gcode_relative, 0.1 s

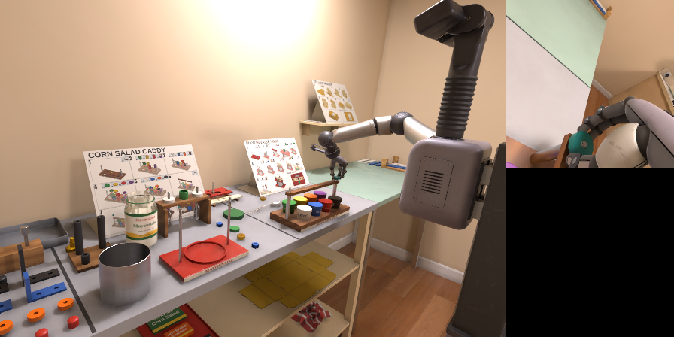R 513 -293 1003, -1 0 -100, -30 -96 0, 22, tips 12 21 104, 20 55 105, 5 56 105, -9 36 47. Base. Camera -135 873 1317, 70 -68 -23, -68 -73 6

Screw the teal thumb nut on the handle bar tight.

G91 G1 X0.0 Y0.0 Z0.0 A0.0 B0.0 C0.0 S6.9
M100 (thumb) -1.1 -4.6 1.6
M100 (index) 0.4 2.8 0.7
M100 (middle) 0.3 2.6 1.2
